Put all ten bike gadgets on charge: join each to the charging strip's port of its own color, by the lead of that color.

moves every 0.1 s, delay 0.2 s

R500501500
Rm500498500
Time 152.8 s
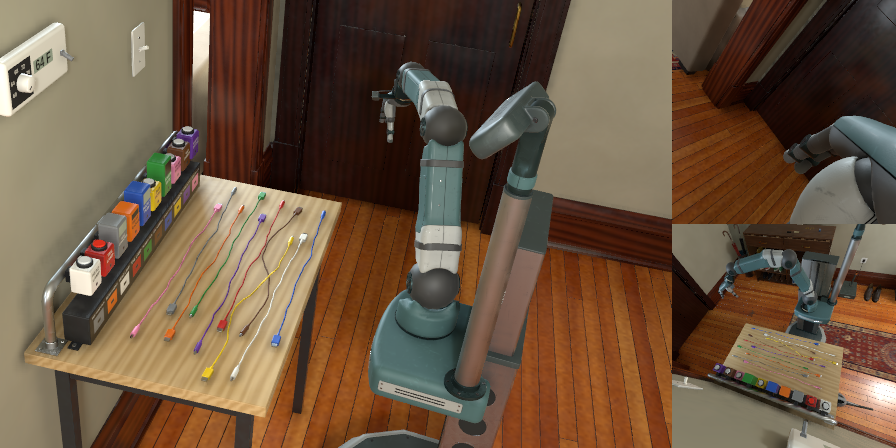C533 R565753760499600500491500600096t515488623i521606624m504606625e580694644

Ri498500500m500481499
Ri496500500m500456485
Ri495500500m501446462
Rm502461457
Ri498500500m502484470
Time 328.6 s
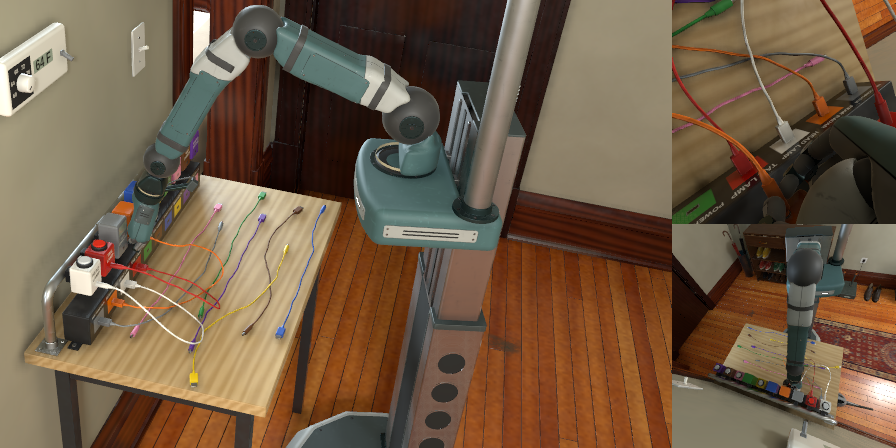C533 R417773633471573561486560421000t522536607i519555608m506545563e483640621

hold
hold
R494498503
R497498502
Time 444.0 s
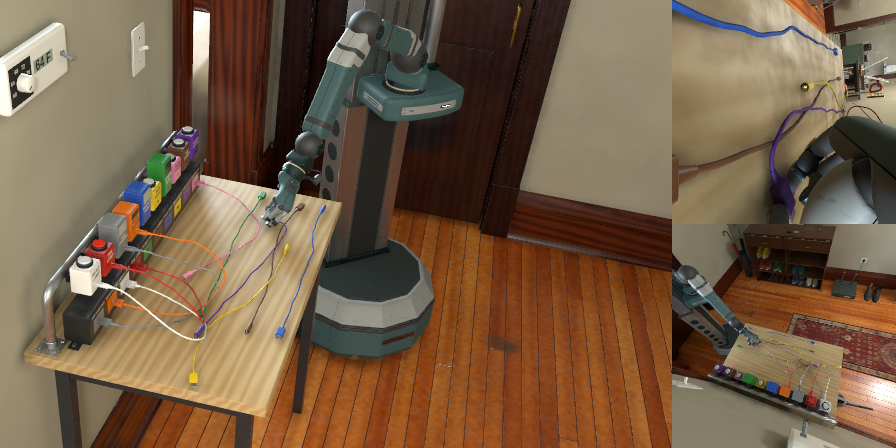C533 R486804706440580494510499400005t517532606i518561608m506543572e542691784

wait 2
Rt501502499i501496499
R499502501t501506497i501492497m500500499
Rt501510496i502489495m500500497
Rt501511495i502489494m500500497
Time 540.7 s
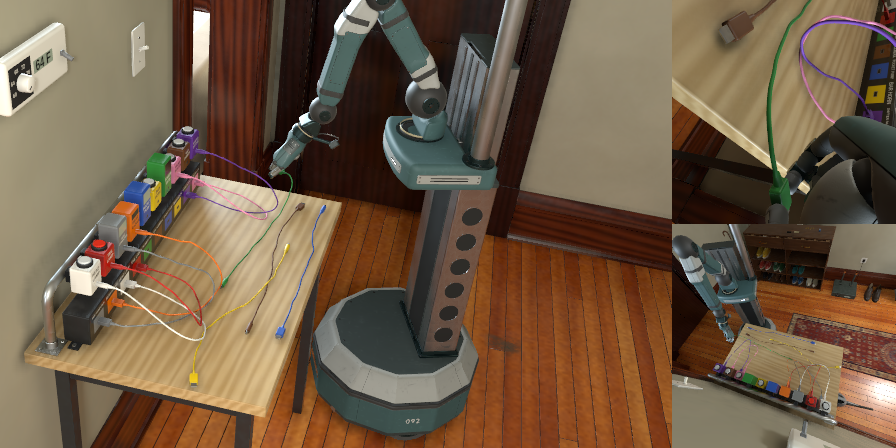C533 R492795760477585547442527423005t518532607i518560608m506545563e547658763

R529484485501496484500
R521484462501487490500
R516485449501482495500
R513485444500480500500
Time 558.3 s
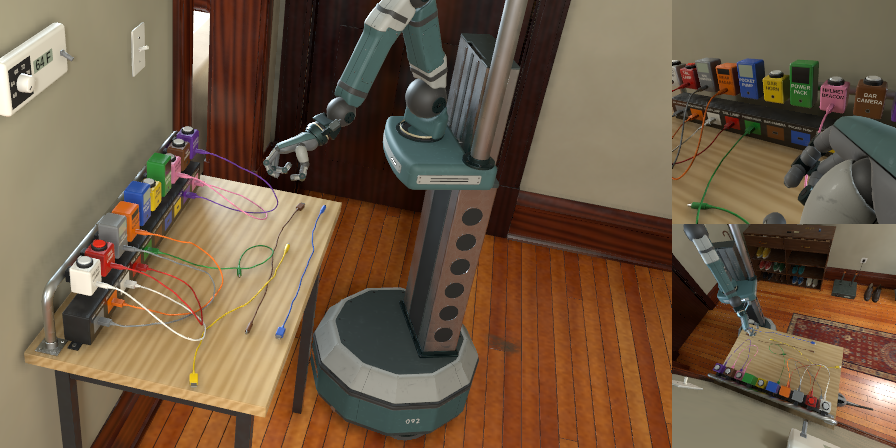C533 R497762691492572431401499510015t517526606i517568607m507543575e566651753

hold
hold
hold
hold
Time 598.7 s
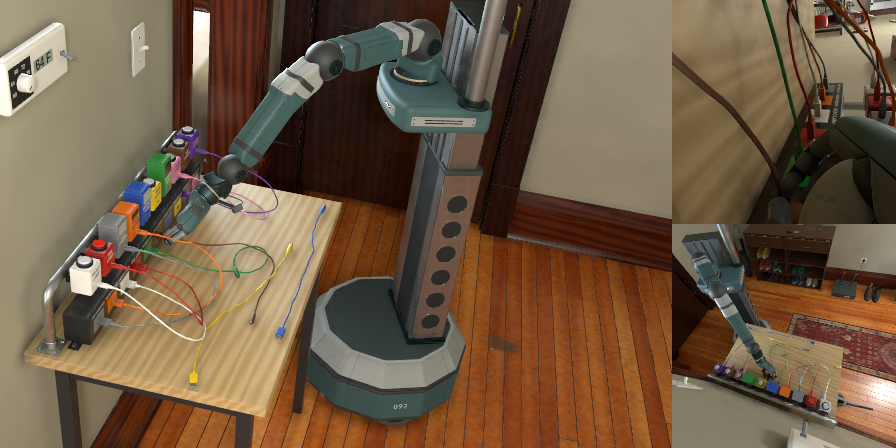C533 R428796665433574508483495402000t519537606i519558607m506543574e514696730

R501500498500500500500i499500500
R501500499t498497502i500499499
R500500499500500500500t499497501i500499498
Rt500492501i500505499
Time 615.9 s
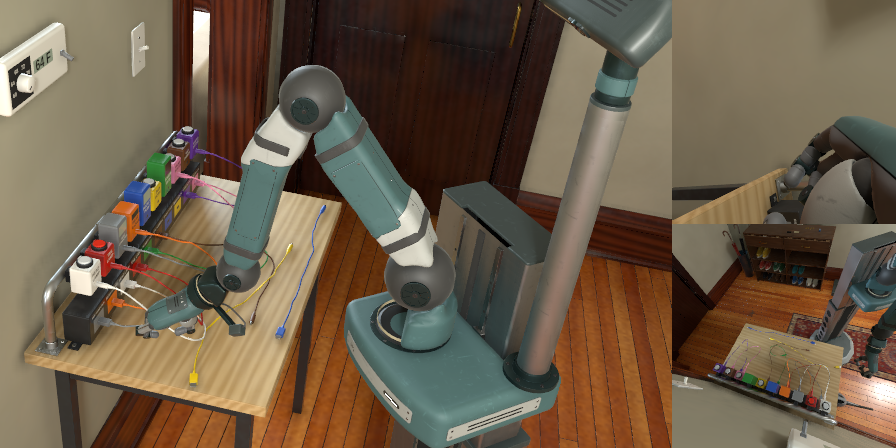C533 R450762543489590541404500473015t517526606i517568608m506543574e514628520

R499501494500501500500 B500501417
B500501420
B500501424
R496502496 B500501429
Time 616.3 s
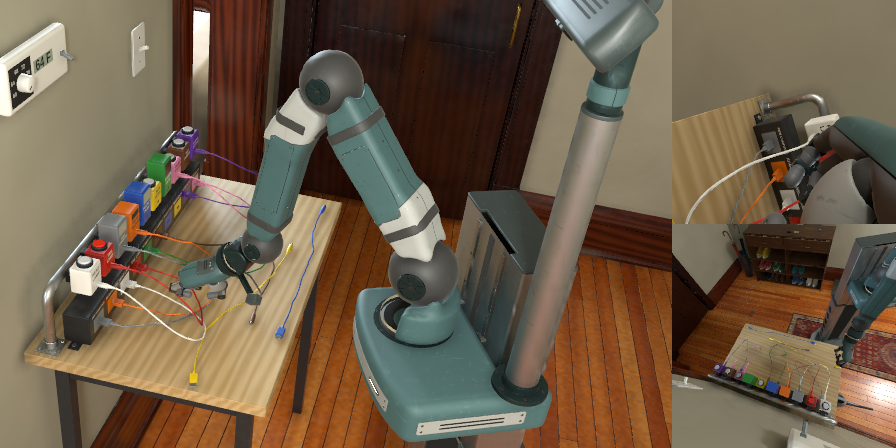C533 R462761571499590543400500498015t517526606i517568608m506543574e517627535

B500500435
B501500442
B501500449
R497501496 B500500456
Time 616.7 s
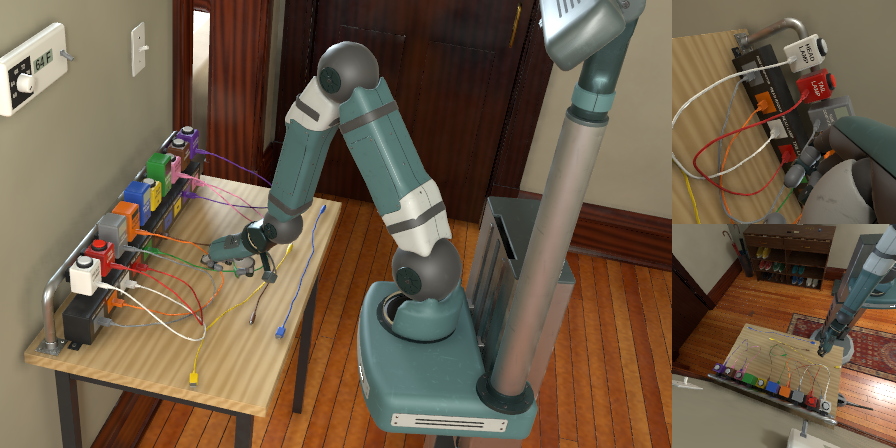C533 R475761593507590542402500518015t517526606i517568608m506543574e522628547

B499500465
B500500475
B501500485
R497503502
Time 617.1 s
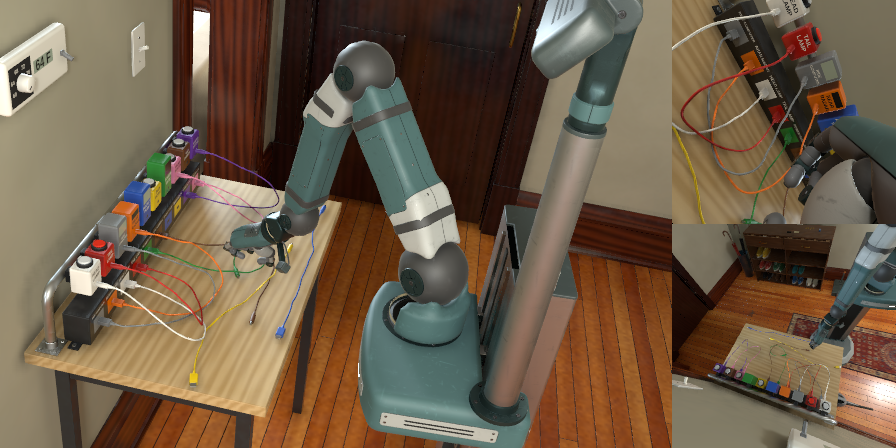C533 R485761602512590542404499529015t517526606i517568608m506543574e525629555

hold
hold
hold
R500501500
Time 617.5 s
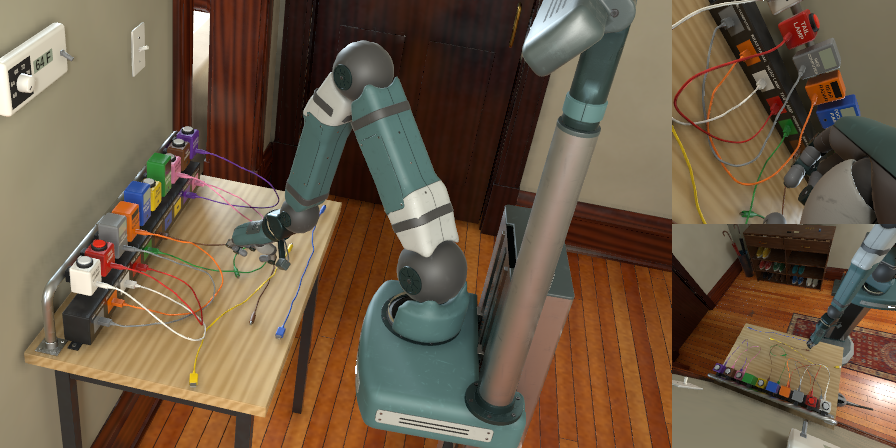C533 R485761605513590541405500531015t517526606i517568608m506543574e525630557

hold
hold
hold
hold
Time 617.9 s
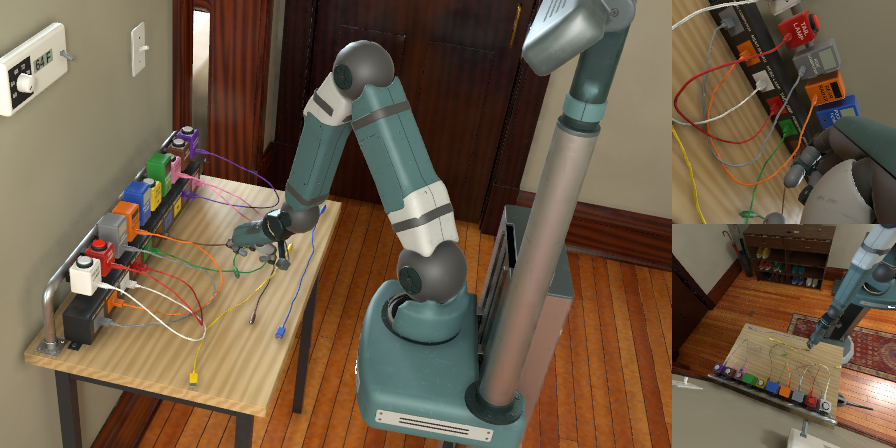C533 R485761605513590541405500531015t517526606i517568608m506543574e525630557

R504506497
R509511494
R516521490500501500500
R523531485500502500500
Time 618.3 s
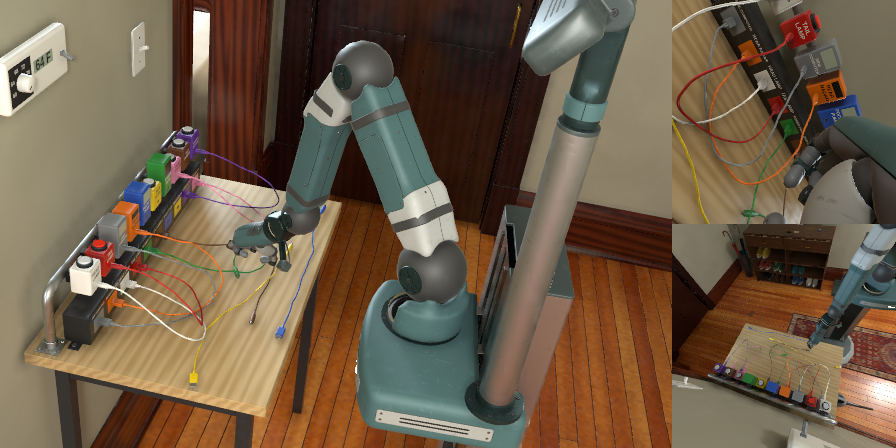C533 R486762604513590541405500531015t517526606i517568608m506543574e525630557

R530540480500503500500
R534543479500503500500
R533542479500503499500
R528536482500503499500
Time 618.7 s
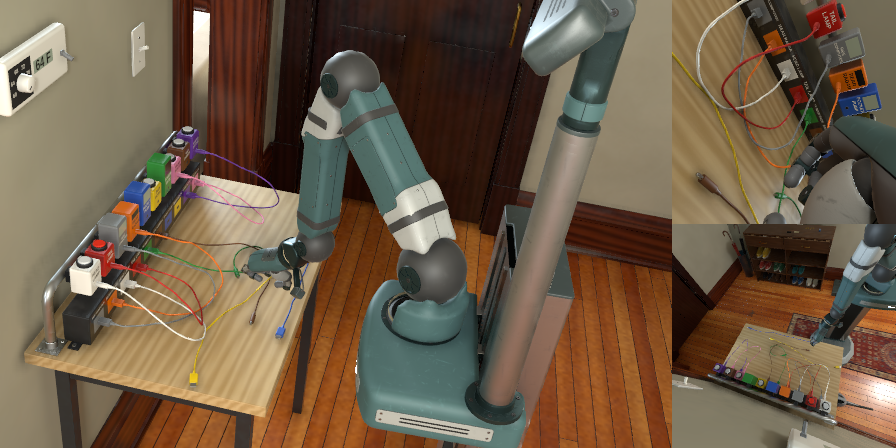C533 R496775598514590541406500534015t517526606i517568608m506543574e521637564

R521526487
R513517492501501500500
R507508496
hold
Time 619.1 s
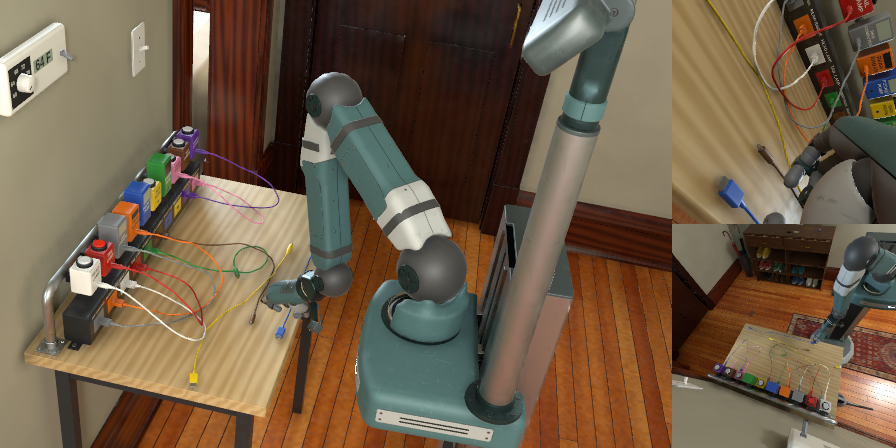C533 R507788591516590540407500537015t517526606i517568608m506543574e516652575

hold
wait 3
R499502500
hold
hold
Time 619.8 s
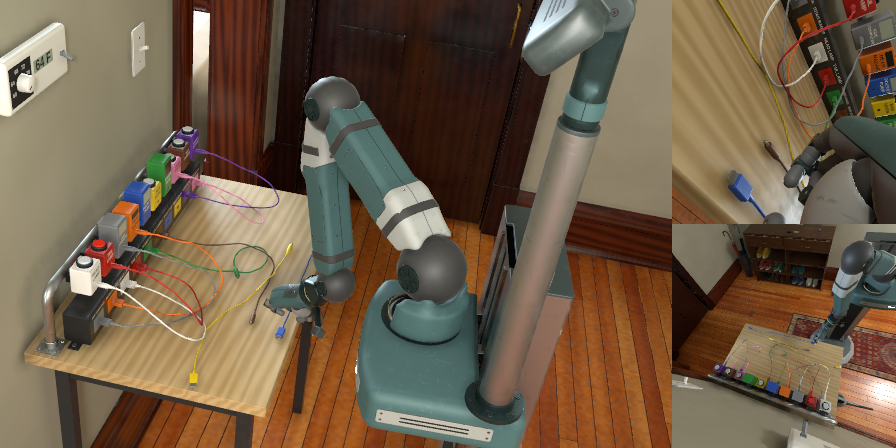C533 R508789591516590541407500537015t517526606i517568608m506543574e516655577

hold
R498506502
R495511506
R492518510
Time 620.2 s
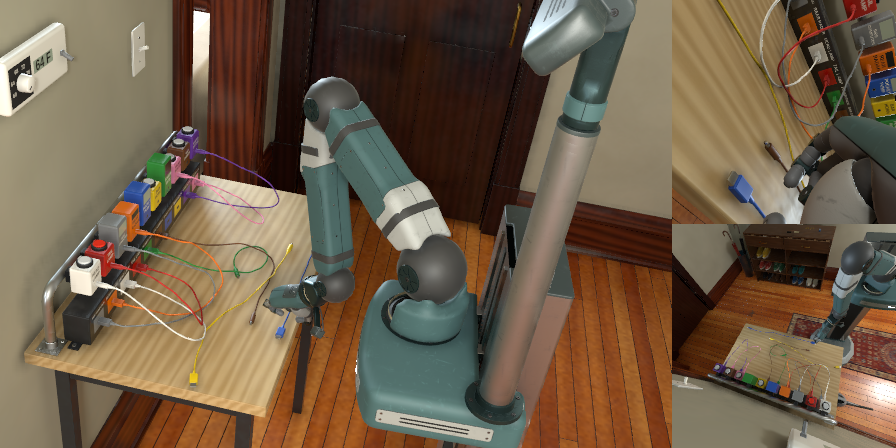C533 R507789591516590541407500537015t517526606i517568608m506543574e515655577

R490523512499500500500
R492526509
R496524505
R499518501
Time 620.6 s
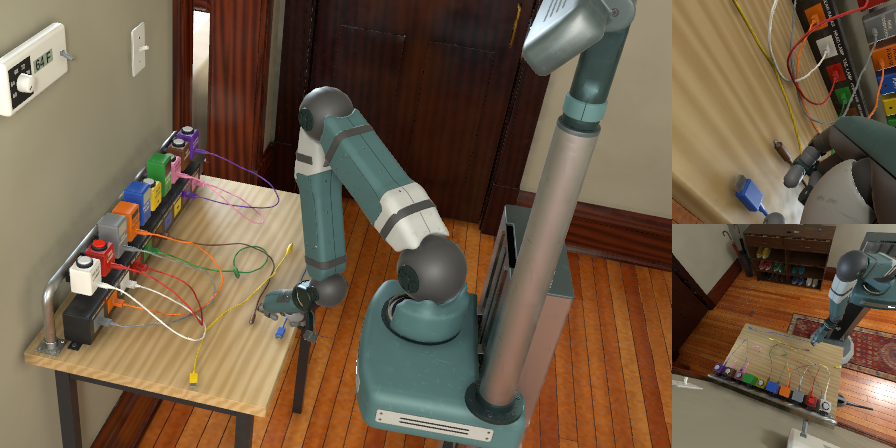C533 R504797595517590540407500537015t517526606i517568608m506543574e514661579

R500513500
R500509499
R499507500
R500505500
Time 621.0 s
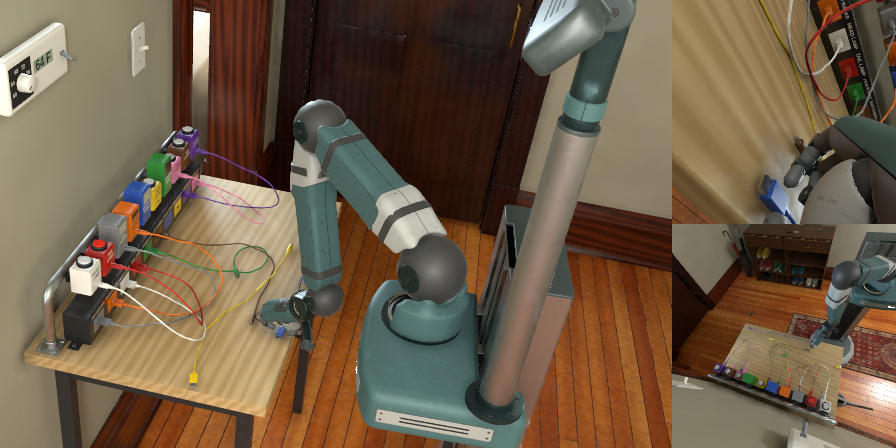C533 R504804596517590540407501537015t517526606i517568608m506543574e512669581

hold
Rt500499500
Rt500501500i500498500m500500499
Rt500505498i501494498m500500497
Rt501514495i502487495
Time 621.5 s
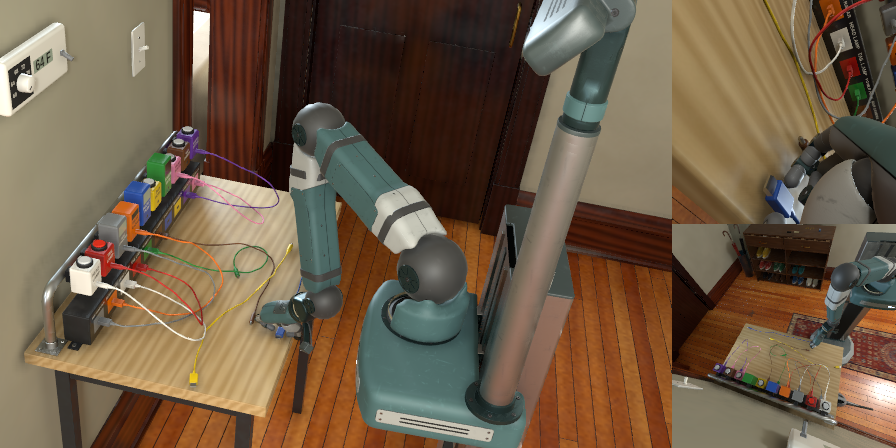C533 R503805596516590540407500537015t517525606i517568607m506543574e511670582

Rt502521491i504481490m500500497
Rt503520491i504482491m500500497
R500501500t502517493i503485493m500500497
Rt501512494i502487494m500500497
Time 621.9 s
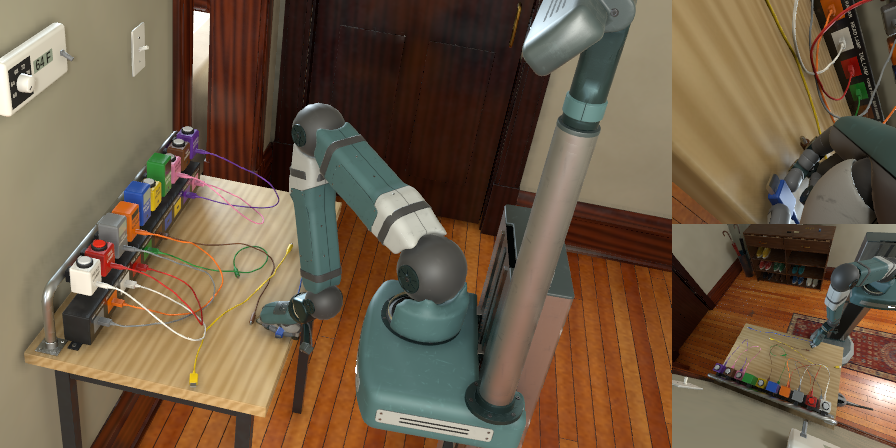C533 R503805596516590540407500537005t518532605i518561605m506543570e511671582

R500502500t501508496i502491496m500500497
R500502500498502501500t500506496i501492496m500500497
R500502500496505502500t500505497i501494497m500500497
R501502501492510504500t500504498i501495498
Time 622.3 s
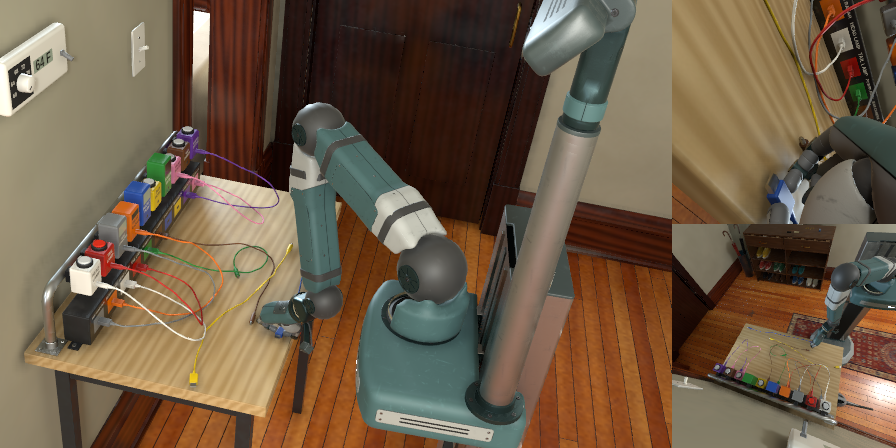C533 R503805596516590540407500537004t518533605i518561606m506543566e511670582

R501502501489515507500t500501499i501497498m500501498
R501502501486520509500t499500500i500498499
R501502500485524511500t499499500i500499500m500501499
R501502500485526513500t499498500m500501500
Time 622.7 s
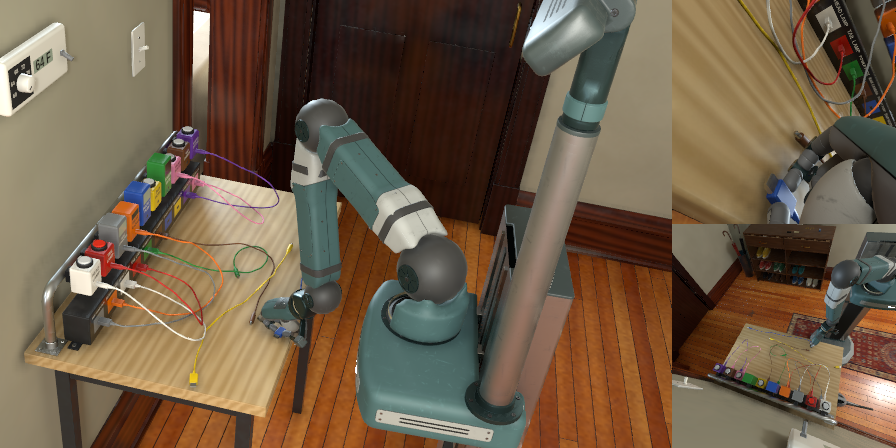C533 R503805595515595526415500552005t518533605i518562606m506544563e512668582

R501502500487526514500t500497500i500501500m500500502
R501502501489526515500t500501500i500498500m500500503
R501502501490526515500t500503500i500497500
R501502500492526517500t501504500
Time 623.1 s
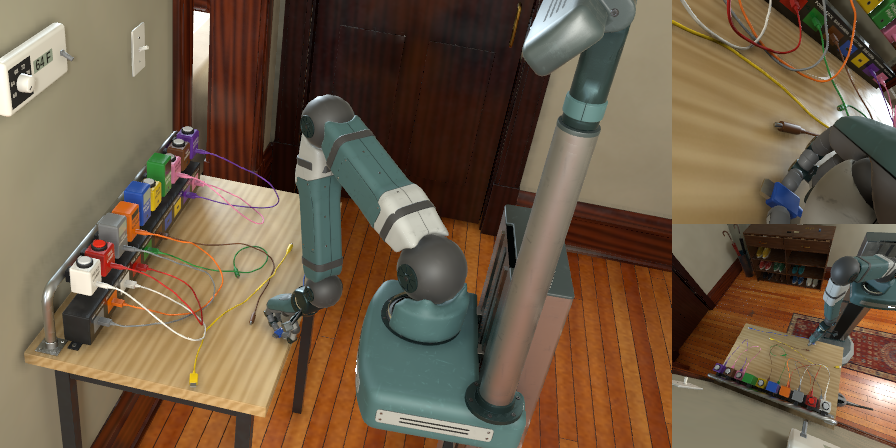C533 R503806594502600502439500579008t517530605i518562606m506545564e515667583

R502502499493526518500t501503499i501497499m500500499
R502502499494525519500t501504499i501496499m500500498
R501503499496525521500t500503499
R501503499498523522500t500502499i500497499
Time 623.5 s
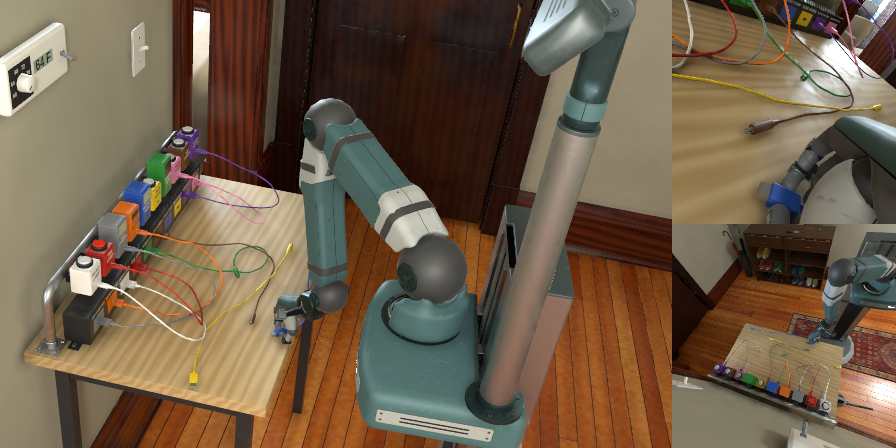C533 R502805594477597493472500596006t518532606i518561607m506545565e516669585

R501504499500522524500m500500501
R501504499502520525500t500501500i500498499m500500502
R501504499503518526500m500499503
R500504499504514525500t500499500i500499500m500499503
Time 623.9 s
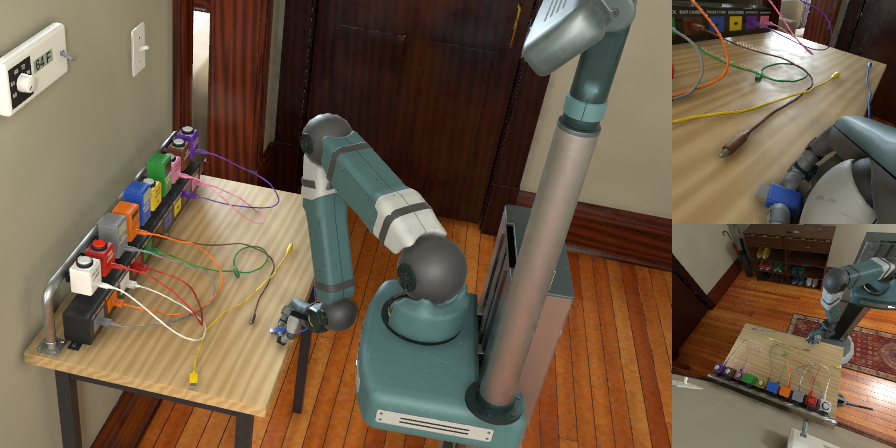C533 R501805594447584502504500600005t518533606i518561607m506545564e516678588

R500504499505511522500m500499503
R500504499504507516500m500500503
R500504499502504510500m500500504
R500505499501502505500
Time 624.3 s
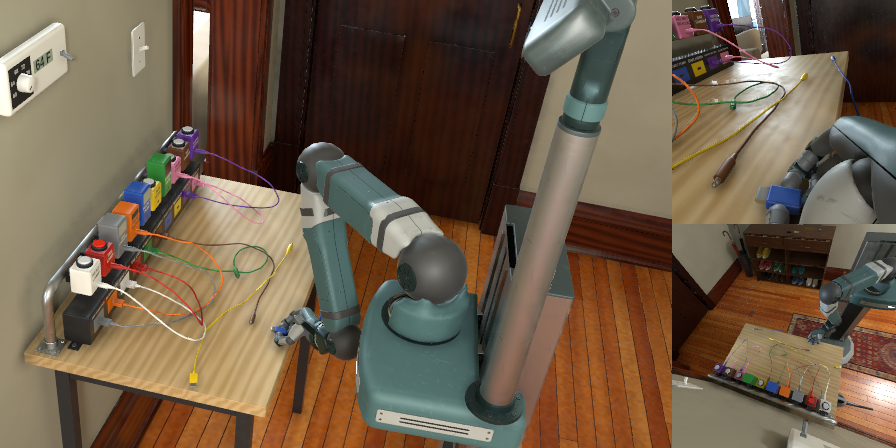C533 R501804594424562518523500597006t518532606i518561607m506544567e515694589

Ri500499500
hold
Rm500500504
hold
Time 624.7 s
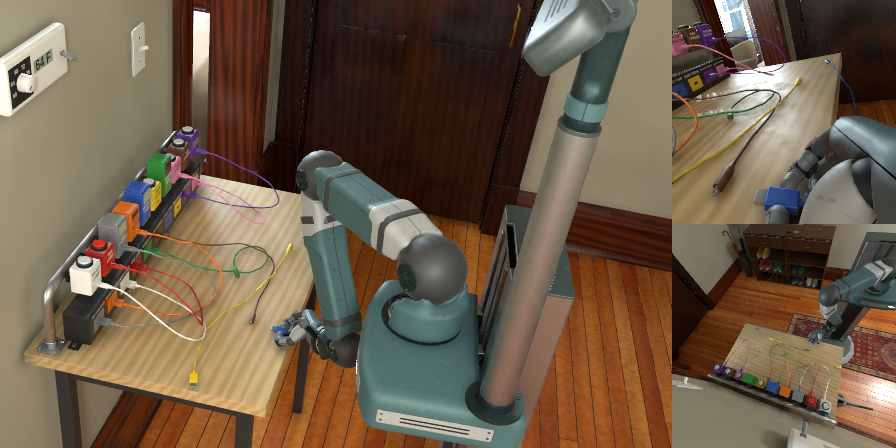C533 R501804594421558520525500597006t518531606i518561608m506543568e515699590

hold
hold
hold
hold
Rm500501504
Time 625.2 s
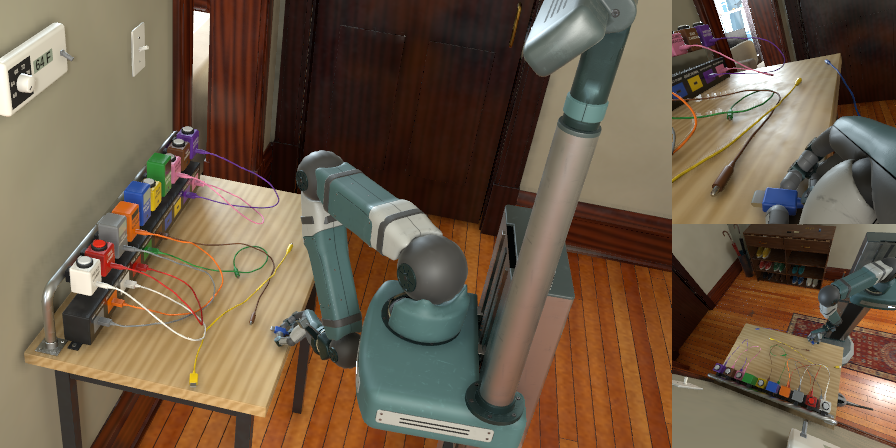C533 R501804594421558521525500597006t518531606i518561608m506543569e515699590

hold
hold
hold
hold
hold
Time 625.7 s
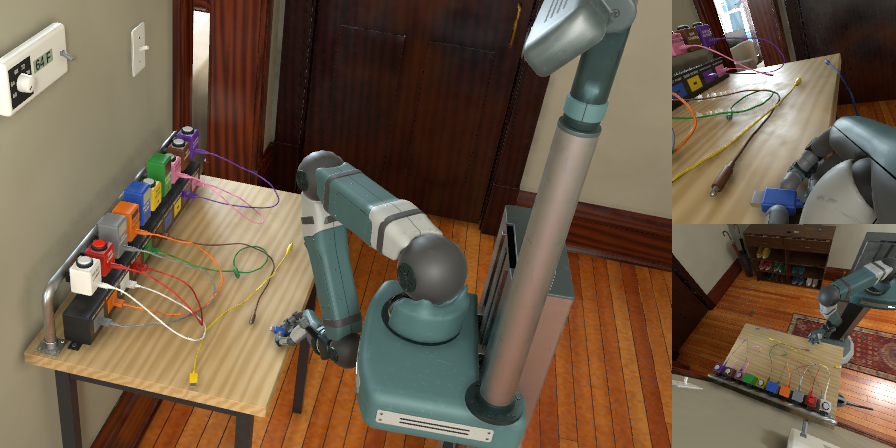C533 R501804594421558521525500597006t518531606i518561608m506542569e515699590

hold
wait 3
R498505505
R499505510500502500500
R500505513500502501500
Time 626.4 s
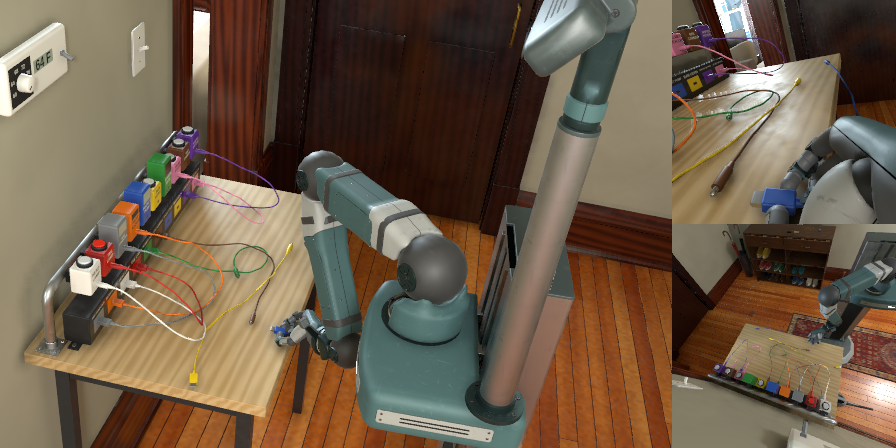C533 R501804594421558521525500597006t518531606i518561608m506542569e515699590

R500505512499502501500
R498505508
hold
hold
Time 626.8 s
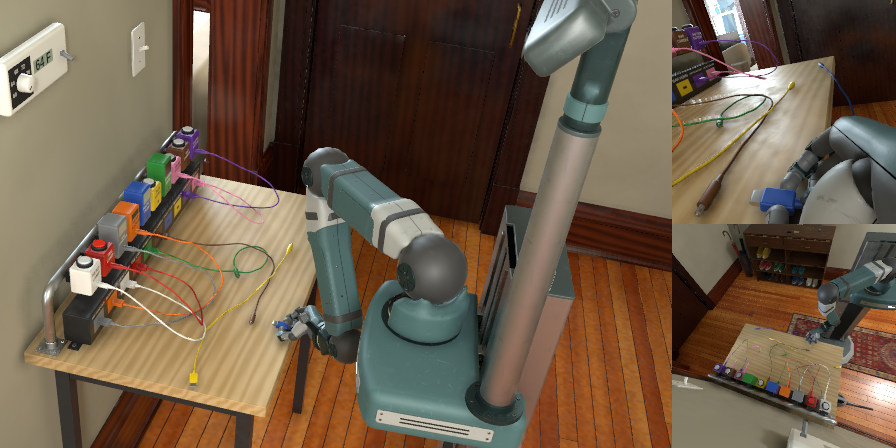C533 R503804599422558524529500596005t518531606i518561608m506542570e518698591

R496505500
hold
hold
hold
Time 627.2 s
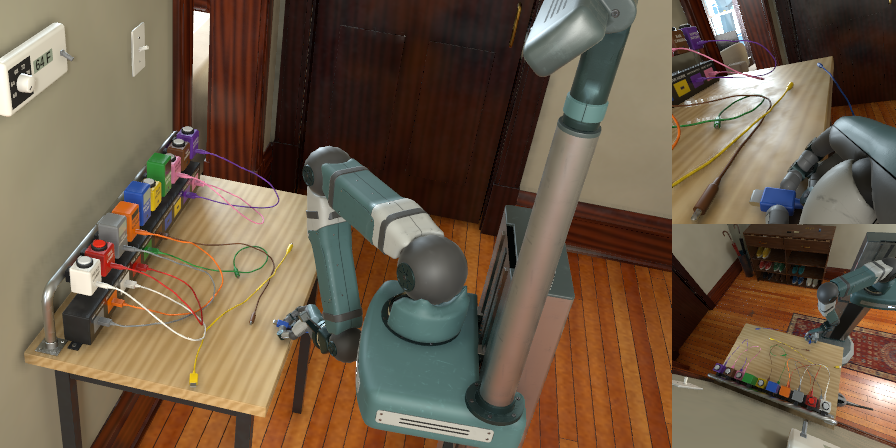C533 R503804600422558524529500596005t518531606i518561608m506542570e518697592

Rt500502500i500498499
Rt500506498i501495497m501502501
Rt501509496i502491495m501502499
Rt501511495i502490495m501501498
